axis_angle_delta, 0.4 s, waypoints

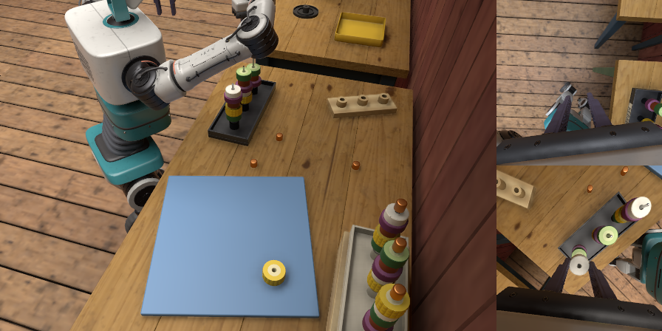R 449 -122 198, 0 0 -100, -98 21 0, 46. L 283 193 239, 1 0 -100, 79 -62 1, 40. Base. Camera -195 -1095 870, 37 57 -73, 84 -54 0

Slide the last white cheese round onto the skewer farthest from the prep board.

right position: 0.0 0.0 -5.7; rotation: 0.63 -0.61 0.49 0.1; gripper: 4.3
left position: 0.0 0.0 0.0
base: 0.0 0.0 0.0
